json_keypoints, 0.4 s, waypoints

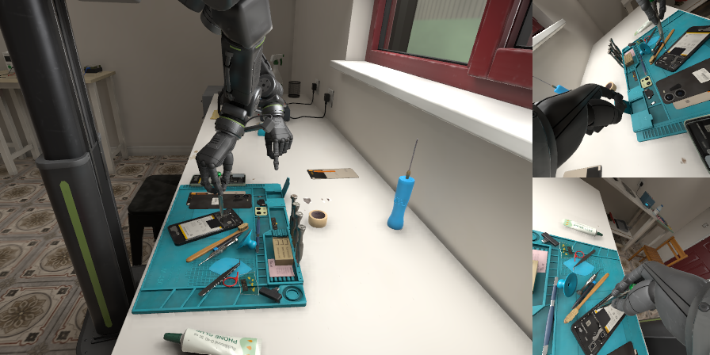R 249 -298 866, 3 -2 -100, -80 -59 -1, 3, tips 12 31 104, 20 45 106, 5 47 105, -8 34 52, -18 34 47. L 421 -119 842, -6 0 -100, -13 99 1, 0, tips 28 -65 79, 24 -89 104, 5 -33 54, -8 -32 49, -18 -31 46. Base. Camera 190 -866 1180, 24 86 -45, 96 -26 2
{"right": {"points": [245.4, -296.4, 985.9, 258.1, -291.5, 866.1, 239.7, -305.1, 865.8], "thumb": [12.0, 30.9, 104.2], "index": [20.1, 45.5, 106.1], "middle": [5.0, 47.3, 105.1], "ring": [-8.2, 34.5, 51.9], "little": [-17.5, 33.9, 47.1]}, "left": {"points": [428.1, -119.5, 961.9, 420.0, -109.2, 842.2, 422.5, -129.1, 842.0], "thumb": [27.7, -65.2, 79.1], "index": [23.6, -89.1, 104.2], "middle": [4.6, -33.4, 53.7], "ring": [-7.9, -31.7, 49.4], "little": [-18.2, -31.3, 46.2]}, "base": [0.0, 0.0, 0.000]}

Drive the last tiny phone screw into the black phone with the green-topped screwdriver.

{"right": {"points": [248.2, -294.1, 978.4, 260.1, -289.5, 858.7, 244.5, -302.0, 858.3], "thumb": [12.4, 34.1, 103.3], "index": [19.7, 43.3, 104.6], "middle": [5.5, 46.1, 105.1], "ring": [-8.3, 34.6, 51.6], "little": [-17.2, 33.9, 47.1]}, "left": {"points": [427.7, -119.7, 962.0, 419.6, -109.5, 842.2, 422.1, -129.4, 842.1], "thumb": [27.7, -65.3, 78.9], "index": [24.0, -92.3, 102.3], "middle": [4.6, -33.4, 53.6], "ring": [-7.9, -31.8, 49.3], "little": [-18.1, -31.3, 46.1]}}
